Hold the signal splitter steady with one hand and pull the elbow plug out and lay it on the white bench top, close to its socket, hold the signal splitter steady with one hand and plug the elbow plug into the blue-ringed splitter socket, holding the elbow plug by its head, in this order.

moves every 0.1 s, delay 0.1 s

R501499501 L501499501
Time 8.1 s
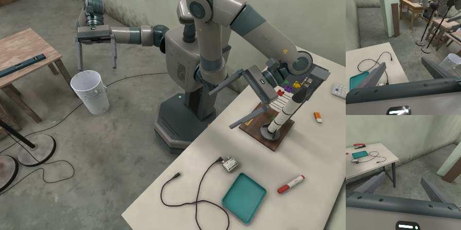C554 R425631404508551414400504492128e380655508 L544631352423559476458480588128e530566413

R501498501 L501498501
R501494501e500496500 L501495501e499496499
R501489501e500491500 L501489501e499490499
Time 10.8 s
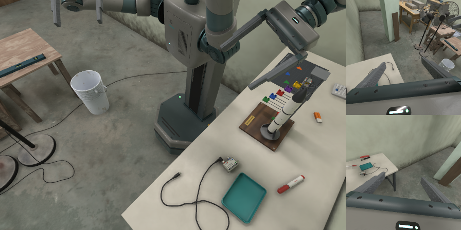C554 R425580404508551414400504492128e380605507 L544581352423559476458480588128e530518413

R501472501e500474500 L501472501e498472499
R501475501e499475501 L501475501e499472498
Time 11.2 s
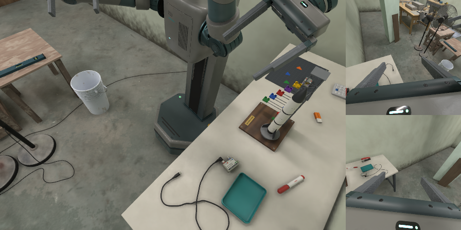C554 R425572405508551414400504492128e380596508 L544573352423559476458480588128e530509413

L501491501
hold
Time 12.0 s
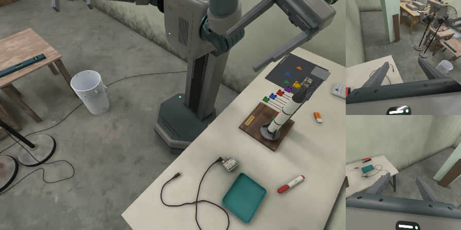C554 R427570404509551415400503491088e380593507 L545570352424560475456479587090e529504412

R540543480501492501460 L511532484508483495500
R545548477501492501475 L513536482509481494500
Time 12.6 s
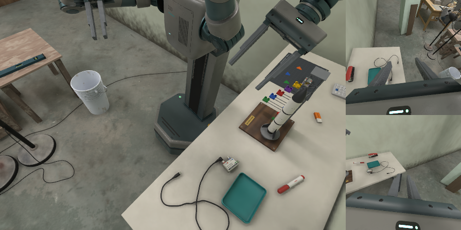C554 R445590394518553417402502480023e382604495 L549585344437569464432474569084e520509401

R550555477501490501500 L512543478510478493500
R550554477501490501500 L512545477509478493500
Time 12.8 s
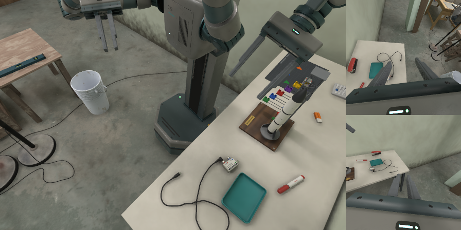C554 R452599390522554419403502475023e383610489 L551592340444573462424473559084e516513396

R550554477501490501500 L511547477509478493500
R550554477501491501500 L511549477509478493500
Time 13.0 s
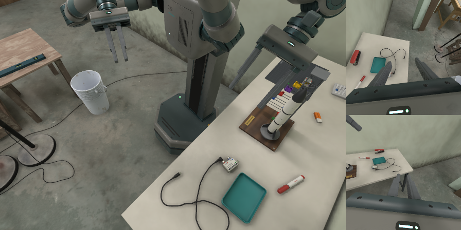C554 R460608386526555420405501470023e386616483 L553599336451577460417473548084e511518390

R550554477501491501500 L510552478509478494500e467544463
R549554477501491501500 L510555479509478494500e468547464
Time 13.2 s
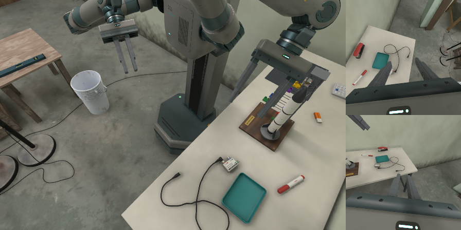C554 R468616382530555422406501465023e389622478 L554606333459581458411474537084e506524384

R549554477501490501500 L510558482508478494500
R549554477501490501500 L510560485508478494500
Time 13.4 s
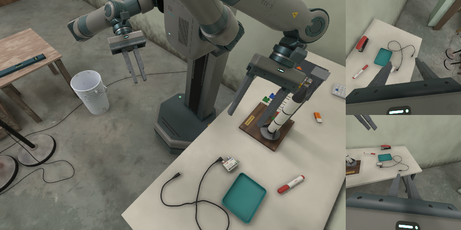C554 R475625378533556424408501460023e393628473 L556615329466584458406475525084e501531378

R549554477501491501500e528534475 L511562488508478494500
R549554478501491501500 L511564492508478494500
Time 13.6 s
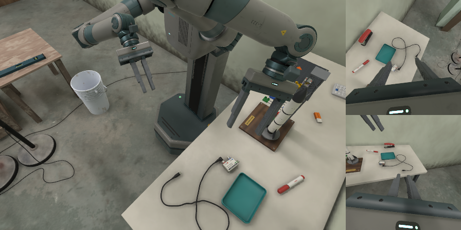C554 R483634374537557426410500455023e398634468 L557624326474587459403477512084e497539372

R549554478501491501500 L512565495508478494500
R548555478501491501500 L513566498507477494500e474564478
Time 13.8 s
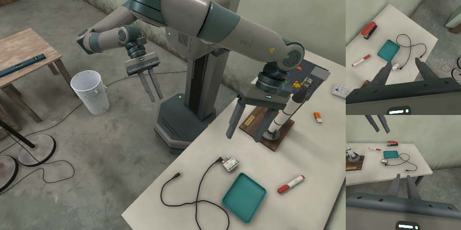C554 R490642370540558429413500451023e402639464 L559634324481590460402480500084e493548367

R548555478501491501500 L513566501507477494500e476564482
R549555478501490501500 L514566503507478494500e478564485
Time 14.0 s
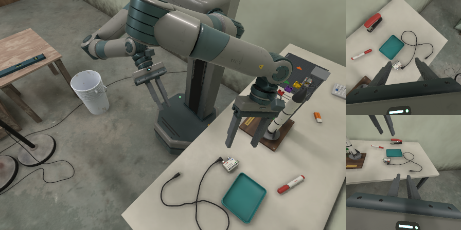C554 R498651366543558431415500447023e407644460 L560645323489592463402483487084e489558363

R549554478501490502500 L514565505508478494500e480565488
R548553478501491502500 L515564506507478494500e482563491
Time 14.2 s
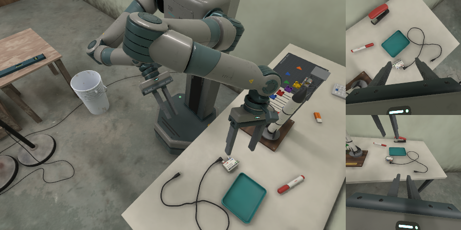C554 R505660362546559434418500443023e412649457 L562656323496594465404487475084e486567360

R545550479501492501500 L514561507507479494500e485559494
R540545481501493501500 L513556508506480495500e488553496
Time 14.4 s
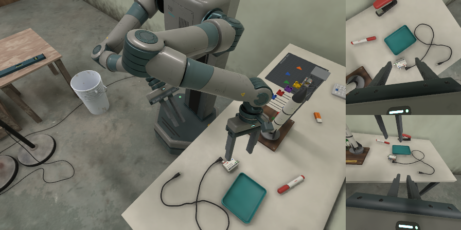C554 R513668359549560437421500438023e418652454 L565666323503595470408491463084e483577358

R532537485501494501500 L510544507505485496500e493541497
R524528489501495501500 L507531506503489497500
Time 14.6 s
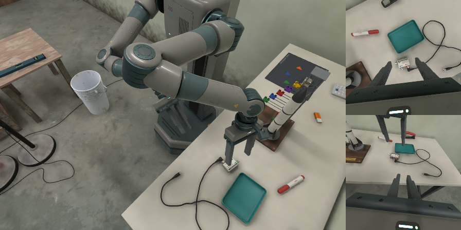C554 R520676355552561440424500435023e424655451 L567675324509596474412496453084e481586357

R516518494 L505518504502493498500
R509509497500498500500 L503509503
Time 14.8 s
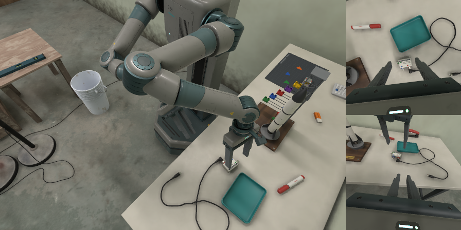C554 R524681353553562442426500433023e427657449 L568682325513596477416498446084e481591356

hold
hold
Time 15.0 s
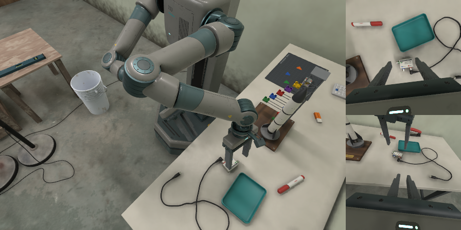C554 R526684352554562443427500432023e429657448 L569684325514597478417500444084e480593356

hold
hold
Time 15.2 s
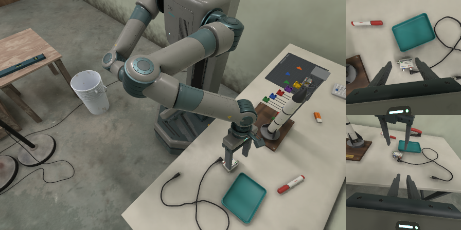C554 R526684352554562443427500431023e429657448 L569684326515597478418500443084e480593356

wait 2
R500498502 L501497502
R500498503 L501497503
hold
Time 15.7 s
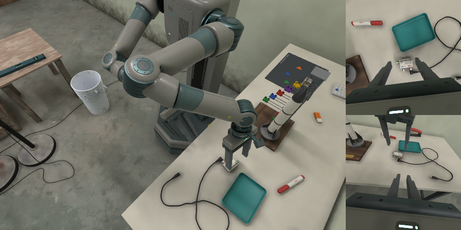C554 R526684352554562443427500431023e429657448 L569684326515597478417500444084e480593356

hold
hold
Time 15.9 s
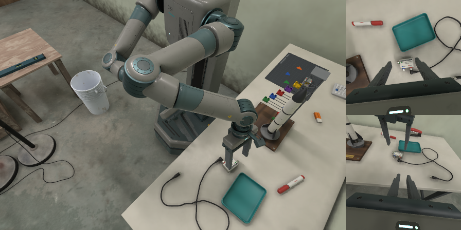C554 R526684352554562443427500431023e429657448 L569684326515597478417500444084e480593356

L500499501
hold
L500500501
L500506500
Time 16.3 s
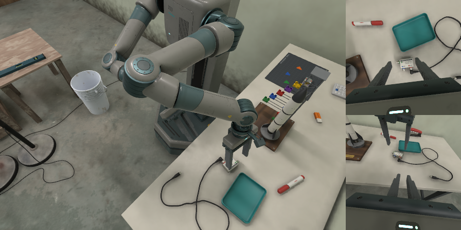C554 R526684352554562443427500431023e429657448 L569684326515597478417500444084e480593356

L499514499
L498525497
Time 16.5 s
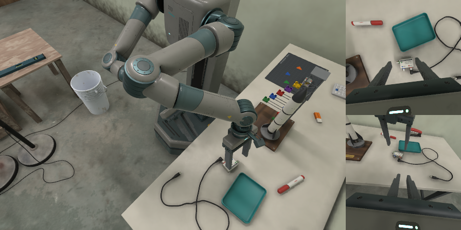C554 R526684352554562443427500431023e429657448 L569685326515597478417500444084e480594356

L498532496
L499531498e500527498
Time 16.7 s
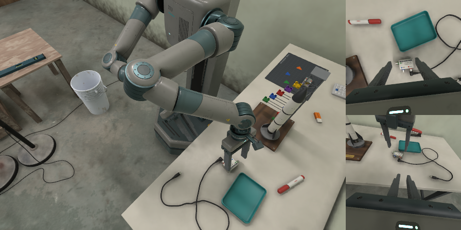C554 R526684352554562443427500431023e429657448 L569687325515597478417500444084e480597356

L500524499e501520498
L500514500
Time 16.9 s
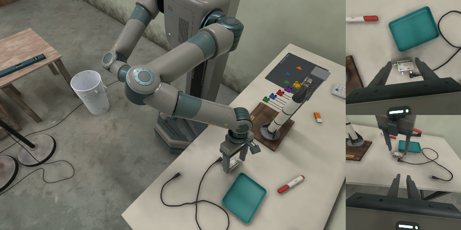C554 R526684352554562443427500431023e429657448 L568694324515597479417500444084e480602356

L500507501
hold
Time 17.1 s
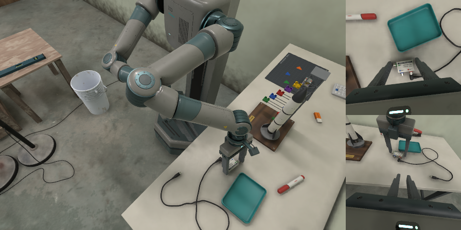C554 R526684352554562443427500431023e429658448 L568696324515597479418500443084e480604355

hold
hold
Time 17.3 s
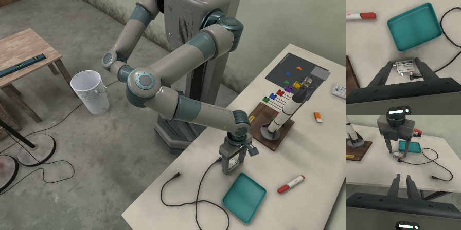C554 R526684352554562443427500431023e429658448 L568697324515597478418500443084e480604355

hold
L500498501500501500460
L500498501500500500460
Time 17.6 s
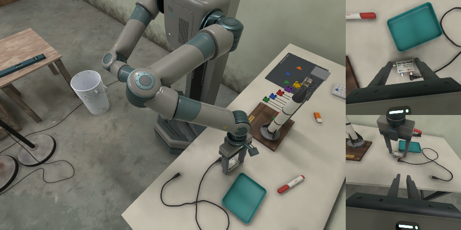C554 R526684352554562443427500431023e429658448 L568697324515597478417500444084e480605355

L500499501500500500460
L500499501500500500490
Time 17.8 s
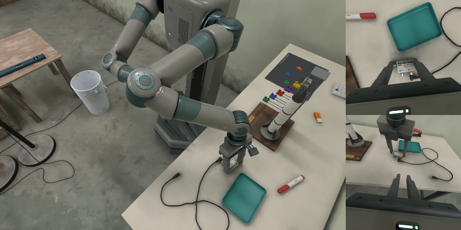C554 R526684352554562443427500431023e429658448 L568697324515597479417500444072e480605355

L499495503500500500490
L496488504500499500490
L488481509500497500500
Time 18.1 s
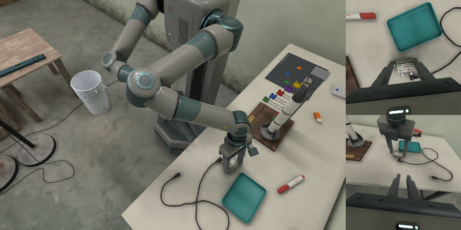C554 R526684352554562443427500431023e429658448 L568697324515597479417500444072e480605355

L476477517500495500500
L464480524500492500500e469472541
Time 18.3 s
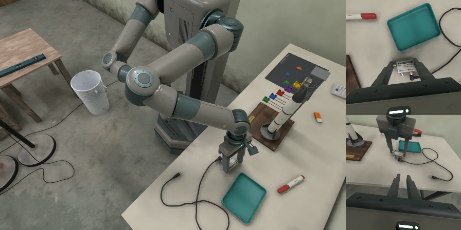C554 R526684352554562443427500431023e429658448 L567695325515597479418500443072e479603357

L455487530500490500500
L456498529500490500500
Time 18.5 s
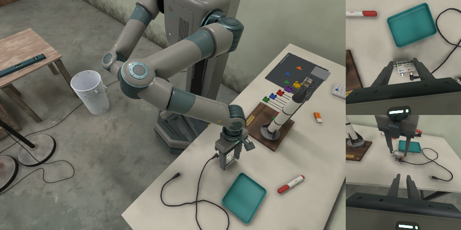C554 R526684352554562443427500431023e429658448 L562691328516597479420500440072e474599362

L464510525500492501500
L475517518500494501500
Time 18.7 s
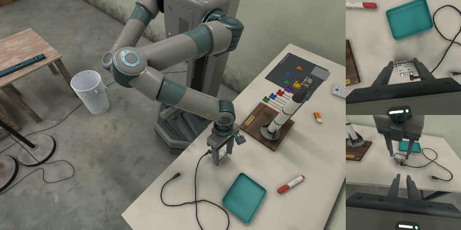C554 R526684352554562443427500431023e429657448 L555690333517596480424500436072e468595371

L485519511
L492515507
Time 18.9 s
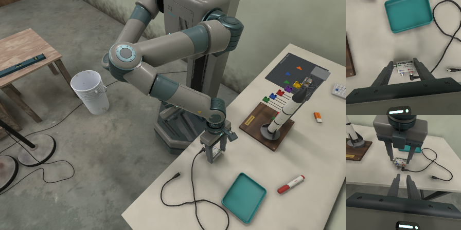C554 R526684352554562443427500431023e429657448 L550693336518597481426500433072e465597377

L496509504
hold
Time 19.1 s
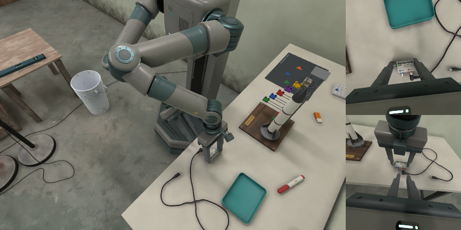C554 R526684352554562443427500431023e429657448 L548696337518597481427500432072e464599378

hold
hold
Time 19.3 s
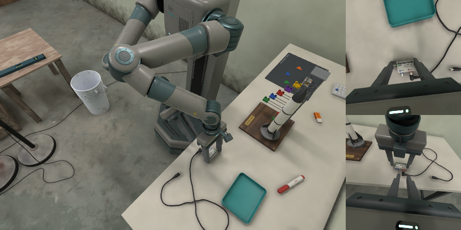C554 R526684352554562443427500431023e429657448 L548697337517597481427500432072e463600379

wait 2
R505501496
R510505491
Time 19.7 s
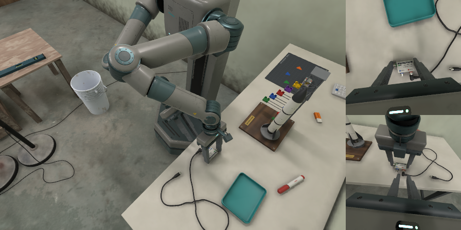C554 R526684352554562443427500431023e429657448 L548697337518597481427500432072e463600379

R519510482 L500499501
R525514476500501500500
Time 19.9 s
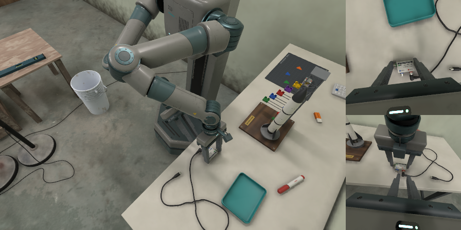C554 R527684351554562443427500431023e431657447 L548697337517597481427500432072e463600379

R527517473
R525519475
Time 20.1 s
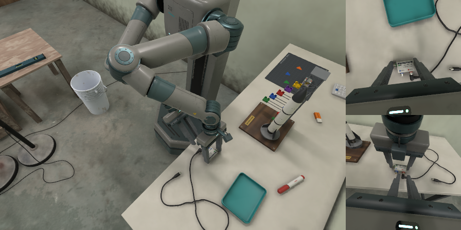C554 R531686347554562443427500431023e435658445 L548697337517597481427500432072e463600379

R517518483
R510516491499501500500
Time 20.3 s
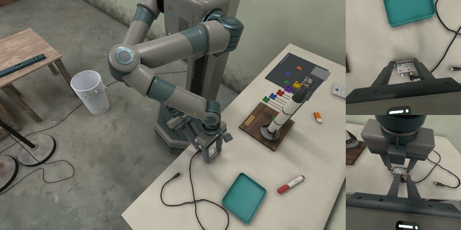C554 R534689344554562443427500432023e440659442 L548697337517597481427500432072e463600379

R504511497
hold
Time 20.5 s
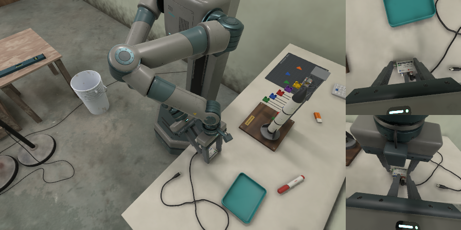C554 R537692341554562443427500432023e443660441 L548697337517597481427500432072e463600379

hold
hold
